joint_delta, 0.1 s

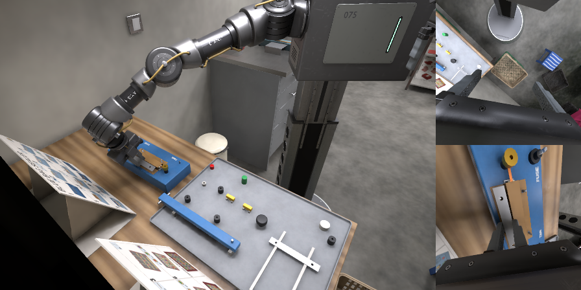R joints 68 63 -127 30 -74 43 0, 252 -739 82, -33 21 -92, -77 50 39, 19. L joints 136 20 -87 140 -64 41 -140, 296 113 466, 0 0 -100, 0 100 0, 110. Torso joints 890. Camera 922 -393 714, -77 -5 -64, -5 100 -2

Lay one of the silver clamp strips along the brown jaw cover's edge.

R506503502504495495497482
